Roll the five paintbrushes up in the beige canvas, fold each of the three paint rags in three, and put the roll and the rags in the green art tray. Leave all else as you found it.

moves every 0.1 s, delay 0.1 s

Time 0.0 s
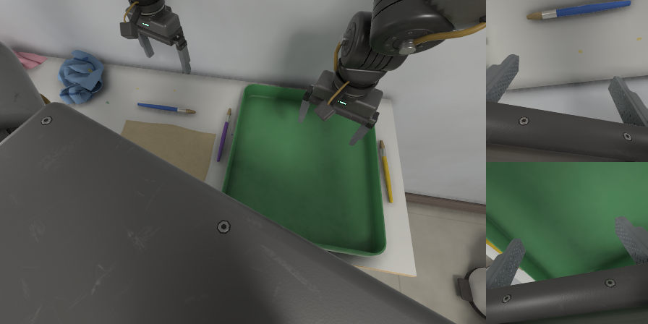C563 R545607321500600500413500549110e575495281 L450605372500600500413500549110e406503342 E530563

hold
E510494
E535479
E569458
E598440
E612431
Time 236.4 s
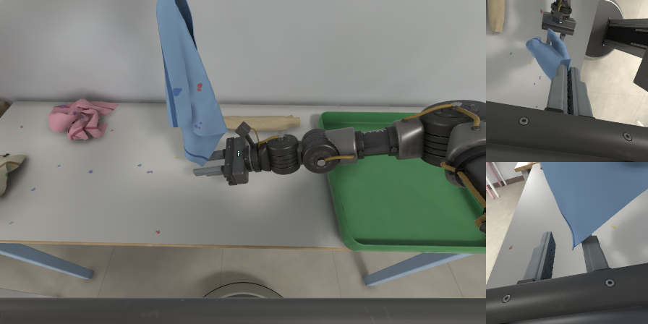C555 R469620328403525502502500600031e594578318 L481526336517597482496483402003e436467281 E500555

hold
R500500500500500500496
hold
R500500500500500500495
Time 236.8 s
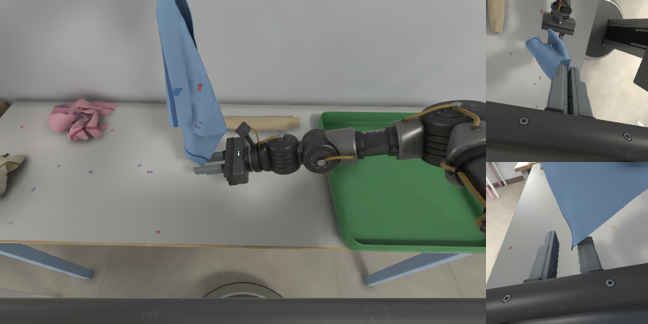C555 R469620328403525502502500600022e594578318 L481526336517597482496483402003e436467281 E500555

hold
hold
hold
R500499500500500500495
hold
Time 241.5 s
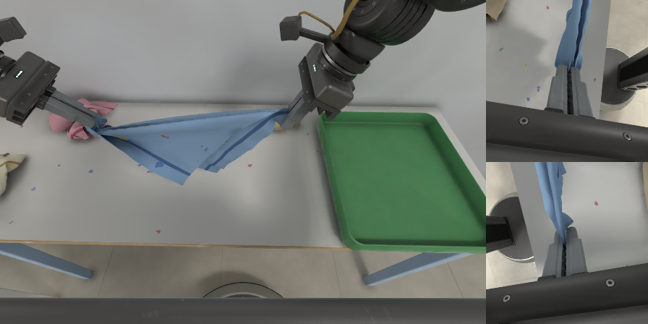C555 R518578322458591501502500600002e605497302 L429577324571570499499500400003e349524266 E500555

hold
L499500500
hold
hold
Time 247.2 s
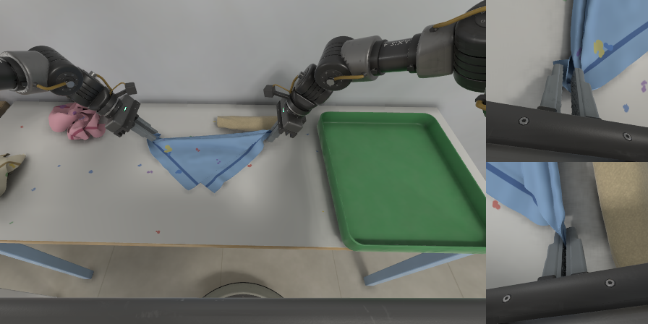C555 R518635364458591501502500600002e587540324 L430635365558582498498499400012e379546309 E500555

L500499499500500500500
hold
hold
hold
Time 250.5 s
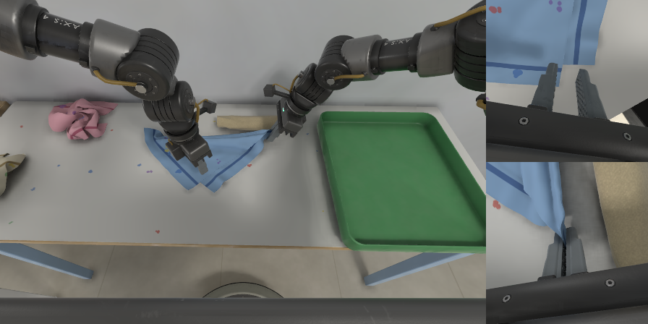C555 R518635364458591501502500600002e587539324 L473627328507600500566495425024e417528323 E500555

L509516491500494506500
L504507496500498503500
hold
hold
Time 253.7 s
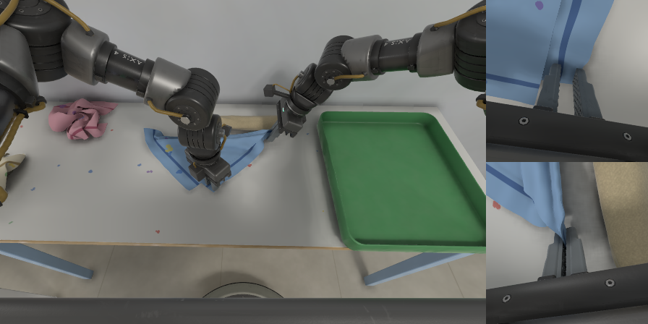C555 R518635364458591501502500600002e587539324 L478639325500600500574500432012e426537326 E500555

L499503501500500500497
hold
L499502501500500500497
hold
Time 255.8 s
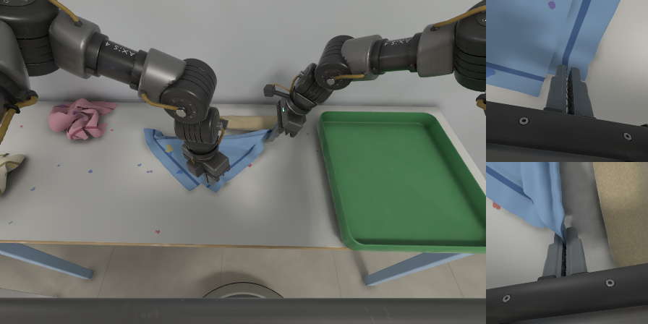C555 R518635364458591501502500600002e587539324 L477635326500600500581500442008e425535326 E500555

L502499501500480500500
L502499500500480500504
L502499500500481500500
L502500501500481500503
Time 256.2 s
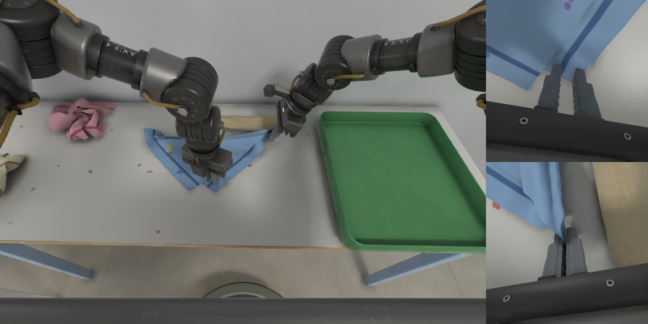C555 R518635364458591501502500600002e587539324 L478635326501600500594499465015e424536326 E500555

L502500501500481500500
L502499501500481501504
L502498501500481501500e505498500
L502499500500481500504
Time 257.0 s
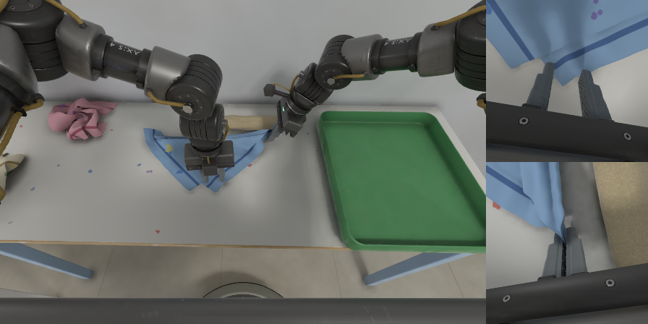C555 R518635364458591501502500600002e587539324 L480634327500600500599500516030e426537326 E500555

L502499501500481500500
L502499500500481500503
L502499500500481500500
L502500500500481500504
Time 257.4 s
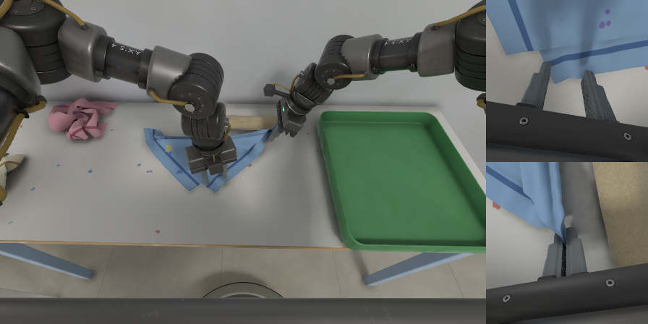C555 R518635364458591501502500600002e587539324 L480634327500600500591500542037e426539326 E500555

L502499501500481500500
L502499501500481500504
L502499501500481500500
L502499500500482500500
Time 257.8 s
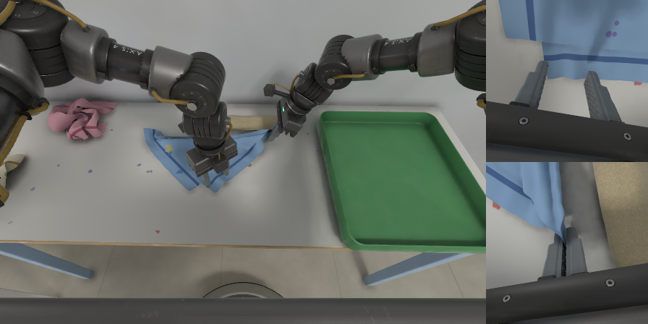C555 R518635364458591501502500600002e587539324 L481634327500600500577500564045e426540326 E500555

L502499500500488500500
L501500500
hold
hold
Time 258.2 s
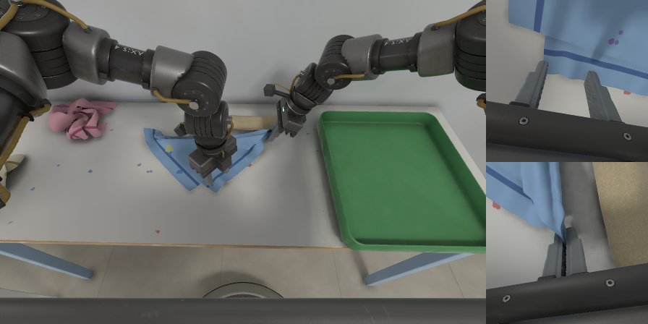C555 R518635364458591501502500600002e587539324 L482633327500600500567500574045e426541326 E500555

hold
L500505500e503501500
L500510500e504503500
L500513500e502506501
L499512499e502509500
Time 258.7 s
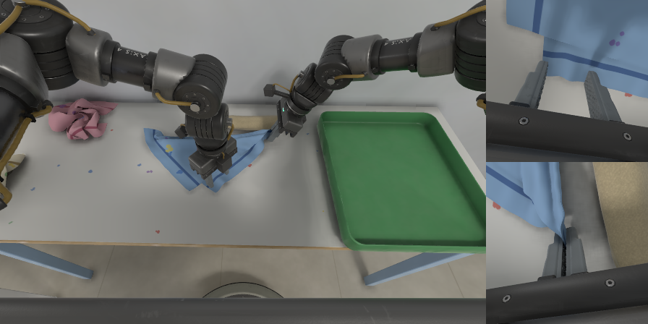C555 R518635364458591501502500600002e587539324 L482636328500600500568500574045e427542326 E500555

L499507500
hold
hold
hold
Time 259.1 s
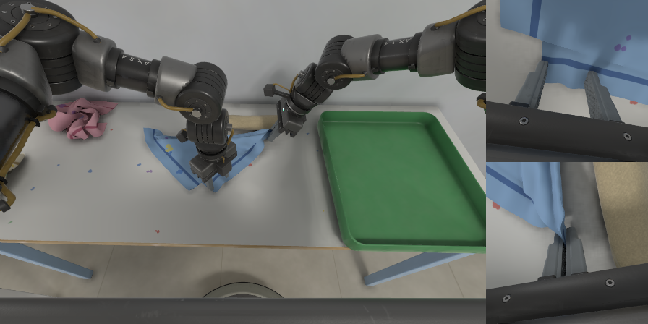C555 R518635364458591501502500600002e587539324 L481638327500600500568500574045e427543326 E500555

hold
L500501500
L500502500
L500503499
L500504499
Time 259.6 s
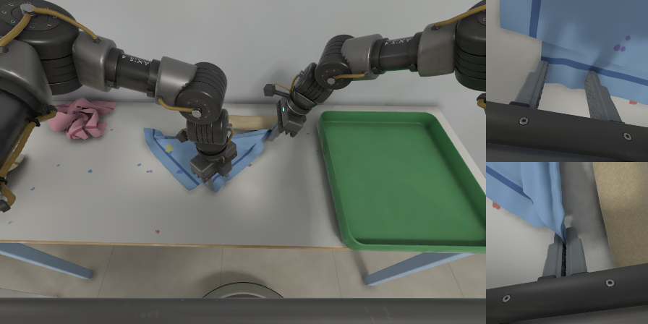C555 R518635364458591501502500600002e587539324 L481639328500600500568500574045e427543326 E500555

L500504499
L500504500
hold
hold
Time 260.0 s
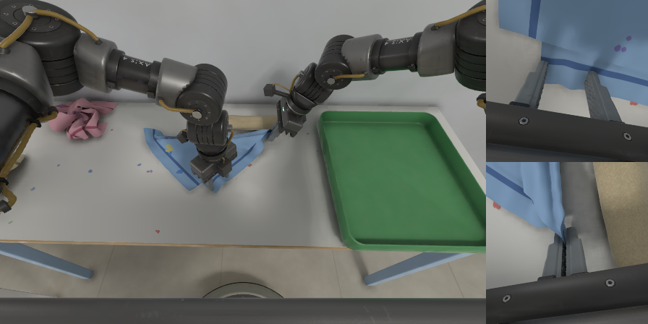C555 R518635364458591501502500600002e587539325 L481639328500600500568500574045e427544327 E500555

L500503499500500500495
hold
hold
L500503500
L500503500500500500496
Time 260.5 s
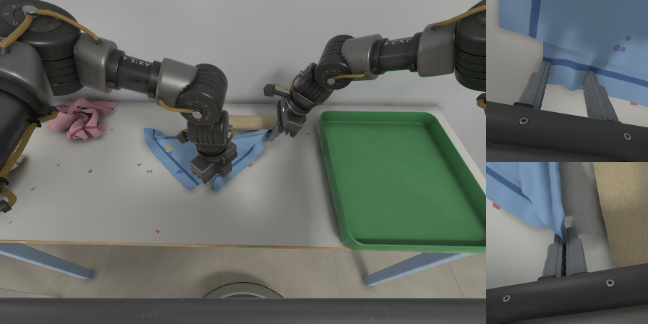C555 R518635364458591501502500600002e587539324 L481639328500600500568500574041e427544327 E500555

hold
hold
hold
L500503500500500500496
hold
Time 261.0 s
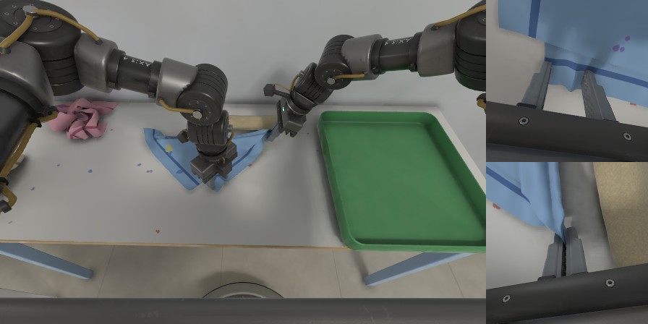C555 R518635364458591501502500600002e587539324 L482639328500600500568500574033e427544327 E500555

hold
hold
L500504499500500500496
hold
L500503499
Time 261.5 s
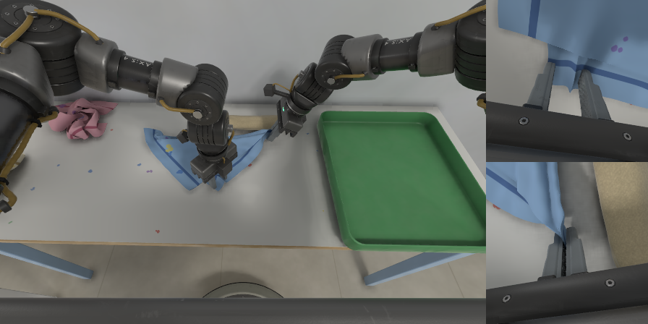C555 R518635364458591501502500600002e587539324 L482639328500600500568500574029e427544327 E500555

hold
L500503500499500500496
hold
hold
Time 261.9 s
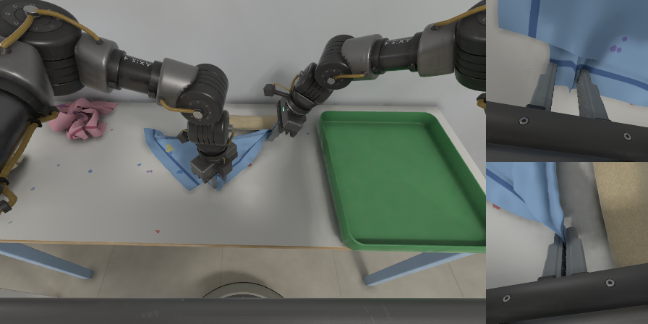C555 R518635364458591501502500600002e587539324 L482639328500600500568500574025e427544327 E500555

hold
L499503499500500500496
hold
hold
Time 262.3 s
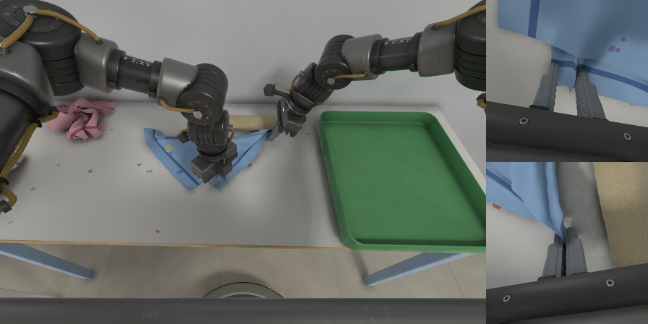C555 R518635364458591501502500600002e587539324 L482639328500600500568500574021e427544327 E500555

L499504500
L499504500500500500496
L499503500
hold
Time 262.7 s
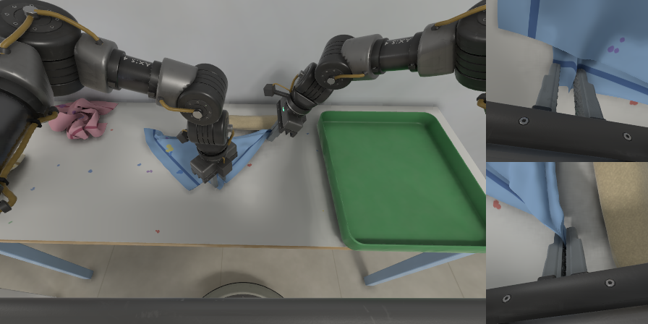C555 R518635364458591501502500600002e587539325 L482639328500600500568500574018e427544327 E500555

hold
L499504499500500500496
hold
L499503499
hold
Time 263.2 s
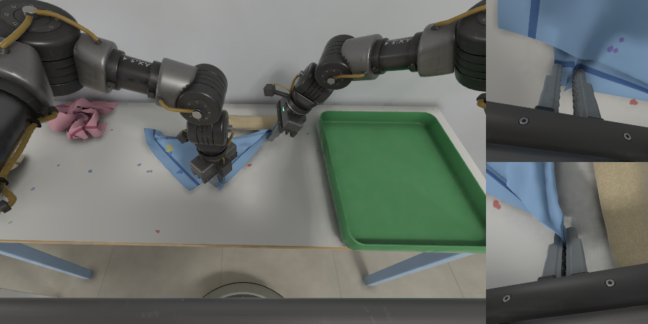C555 R518635364458591501502500600002e587539324 L482639328500600500568499574014e427544327 E500555

L500503499499500501495
hold
hold
L499504499500500500500
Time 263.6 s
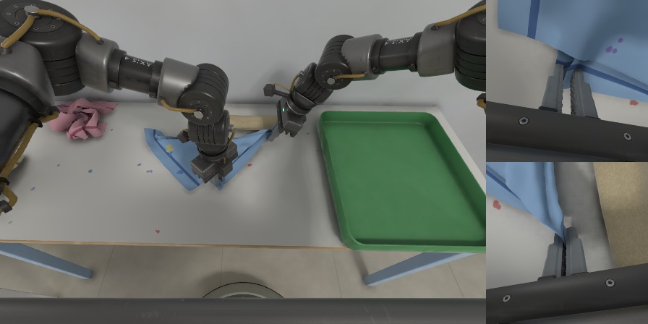C555 R518635364458591501502500600002e587539324 L482639328500600500568500574010e427544327 E500555

L499503499500500500497
L499503499500500500506
R500500500 L500500500
hold
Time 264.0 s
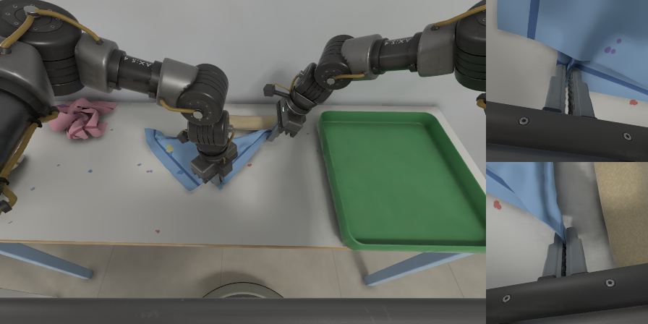C555 R518635364458591500502500600002e587539324 L482639328500600500568500574006e427544327 E500555

hold
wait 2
L500501500500500500497
hold
hold
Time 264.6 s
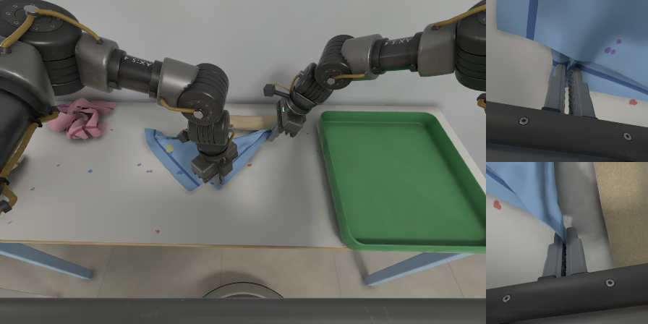C555 R518635363458591501502500600002e587539324 L482639328500600500568500574006e427544326 E500555

hold
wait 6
R501491497498503501500 L499491499
R502483493497507502500 L499482498
R502477491496509503500 L500475498e499475498
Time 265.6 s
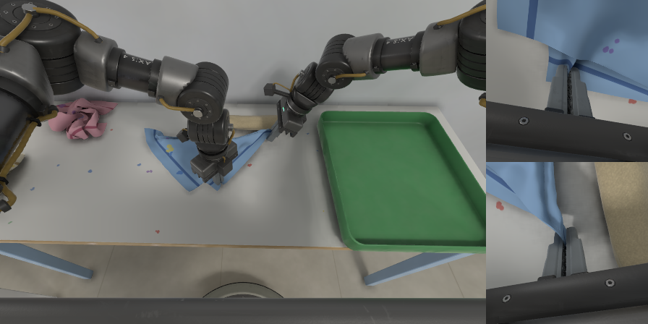C555 R518632362457590500506502600002e589538323 L482636327500600500568500574002e427541326 E500555

R503477489496509503500 L500475497500501500500e501469497
R505475487496507503500 L501473497500504499500e499470496
R507474485497505503500 L501471497500507498500e495473495
R509474483498503503500 L501470497500509498500
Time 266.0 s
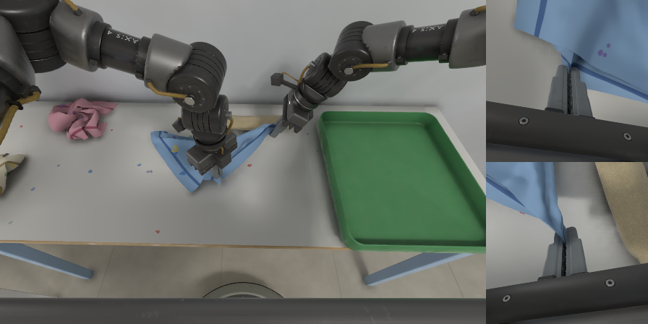C555 R520624358454589501515507599002e594534321 L482627327501600501570499572002e427533325 E500555

R510473482498502504500 L501470497500510498500
R510473482498502504500 L502470496500511498500
R509473482498502504500 L502471496500510498500
R509474482498502503500 L502470497500510498500
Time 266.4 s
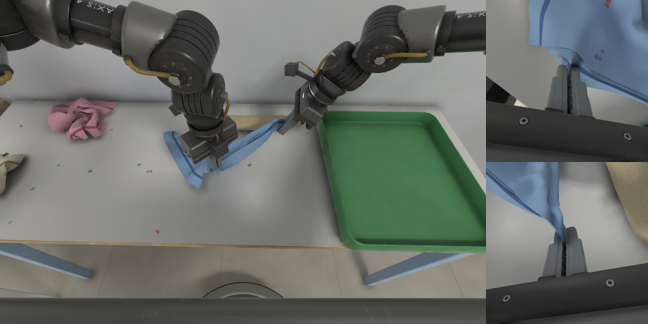C555 R524613352450586501518510598002e604529316 L482615325504600501579497561002e424524323 E500555

R509473483498502503500 L501471497500510498500
R510474483498503503500 L501470497501510498500
R510473483498503504500 L501470497501510498500
R510473482498503504500 L501470496500510498500
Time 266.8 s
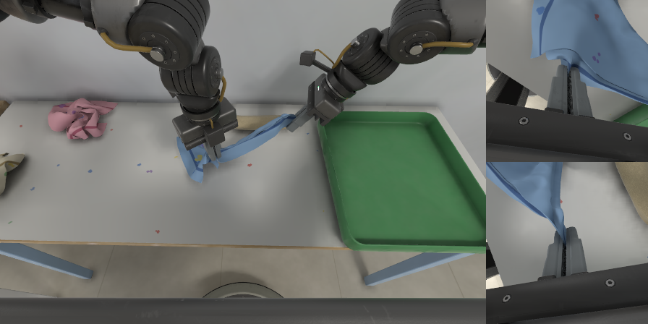C555 R528601344445584501521513597002e616524308 L483602324507600501587494549002e420514319 E500555

R509473482499502504500e520488481 L502470496500510498500
R508472482500499504500 L502470496500510498500
R506471481502497505500 L503471496501510498500e495479489
R506471481504496506500 L503471496501511498500e495479488
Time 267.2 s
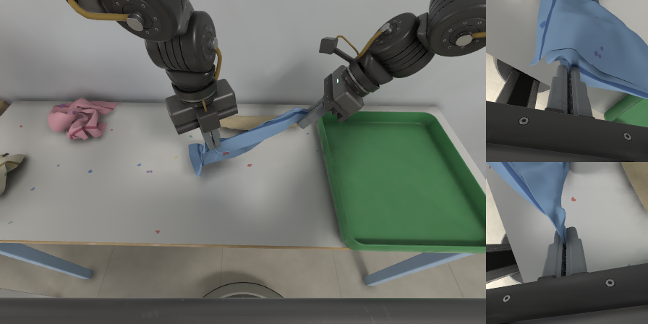C555 R531591337441580501520514597002e624520301 L484591323510600500593491537002e418506316 E500555

R506471481504495507500 L504470496501511498500
R507471481504495507500 L505470495501511498500
R506470481504495506500 L504470495501510498500
R506470480504495506500 L503471496501510498500
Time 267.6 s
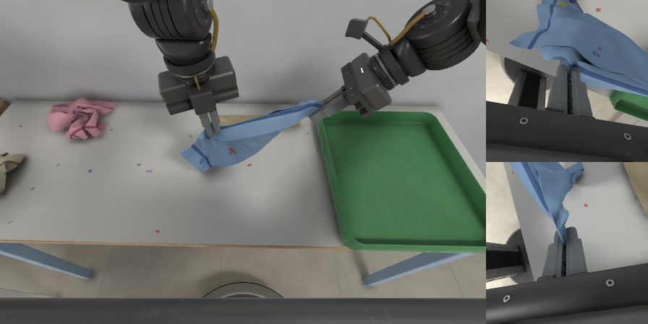C555 R534579330434575502513509599002e632518292 L485579321512599500597488522002e416499311 E500555

R505469480505495506500 L503470496501511497500
R506470480504495507500e516498476 L504470496501511498500
R506470481504495507500 L504470495502511498500
R506471481504495507500 L504471495502510498500
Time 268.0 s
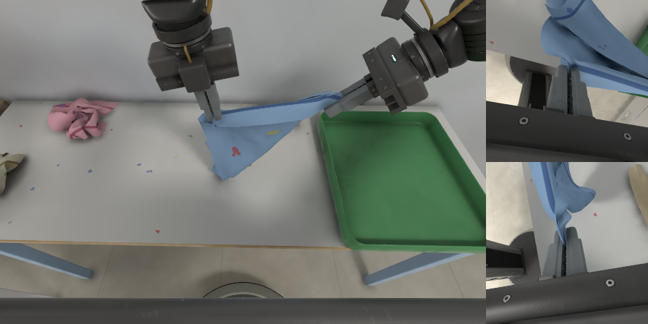C555 R536567322427569502506504600002e639518282 L487567319515599500598485508002e415493307 E500555

R506472482504495506500 L503472495501510498500
R504481487503496504500 L502481497
L501492499500503499500
hold
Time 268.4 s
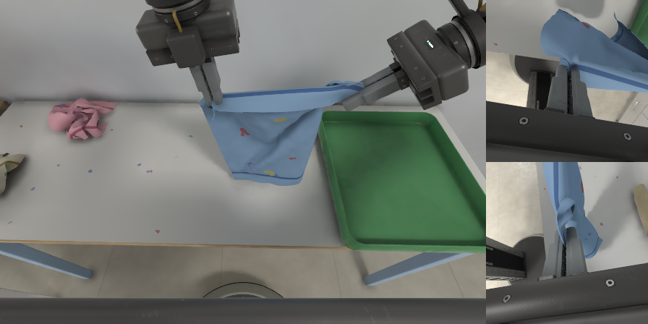C555 R538560317423564501501500600002e643519277 L488559318517598500598483499002e414489304 E500555

hold
hold
L499500499
hold
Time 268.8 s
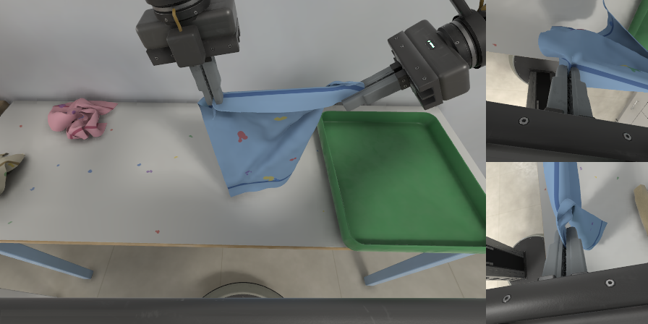C555 R538560317423564501501500600002e643519276 L488560318518598500598482499002e414489304 E500555

R500499499
hold
hold
hold
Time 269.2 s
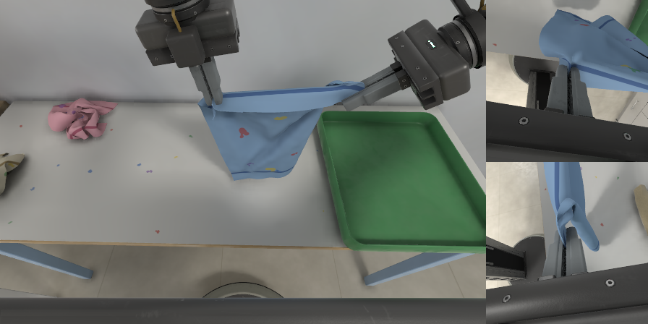C555 R538560317423564501501500600002e643519276 L488560318518598500598482499002e414489304 E500555

hold
hold
hold
hold
